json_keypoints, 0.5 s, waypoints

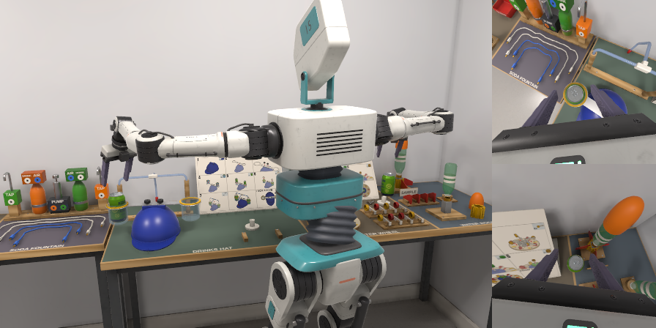R 474 -683 220, 48 -25 -84, -47 -88 -1, 78. L 548 627 235, 39 17 -90, 40 -92 0, 84. Base. Camera -1049 713 693, 89 -37 -26, -38 -92 -1
{"right": {"points": [416.7, -653.5, 321.2, 496.9, -639.9, 220.3, 450.7, -726.7, 219.7]}, "left": {"points": [500.9, 606.7, 343.7, 568.6, 579.4, 235.3, 527.2, 674.5, 235.0]}, "base": [0.0, 0.0, 0.000]}

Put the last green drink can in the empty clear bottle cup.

{"right": {"points": [416.1, -669.2, 267.1, 493.9, -658.4, 163.9, 443.7, -743.0, 164.1]}, "left": {"points": [501.7, 606.5, 344.0, 569.4, 579.1, 235.6, 528.0, 674.2, 235.3]}, "base": [-0.5, 0.1, 0.000]}
